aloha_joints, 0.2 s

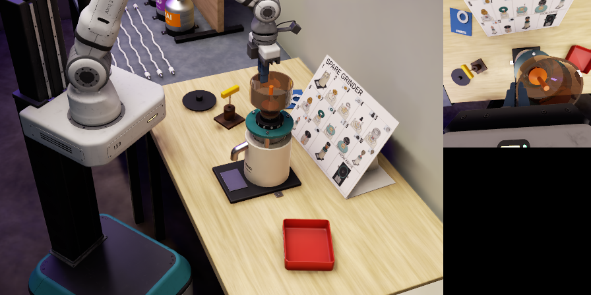R joints -38 19 110 0 51 -18, 438 294 326, 0 1 -100, 82 -57 0, 4. Torso joints 574. Base. Camera 1200 -1017 1343, -43 63 -64, 82 57 0
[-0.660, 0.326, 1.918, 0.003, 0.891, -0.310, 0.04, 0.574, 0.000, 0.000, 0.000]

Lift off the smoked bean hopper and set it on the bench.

[-0.664, 0.291, 1.890, 0.000, 0.952, -0.303, 0.00, 0.574, 0.000, 0.000, 0.000]
